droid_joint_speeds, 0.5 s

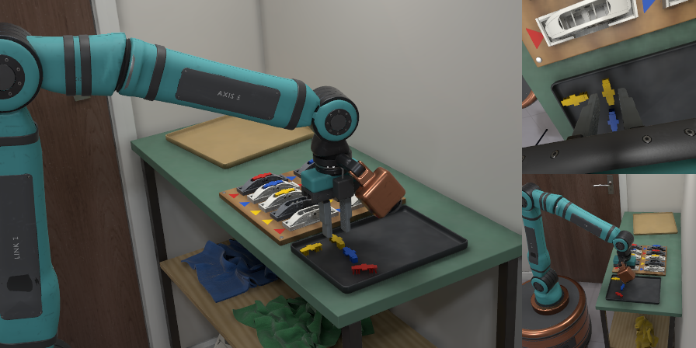R joints 11 1 112 0 67 79, 628 -115 40, 0 0 -100, 100 -1 0, 28. Camera -30 -1305 761, 36 84 -40, 90 -43 -9

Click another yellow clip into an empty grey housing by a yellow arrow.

[0.00, 0.01, 0.02, 0.00, -0.03, 0.00, 0.75]
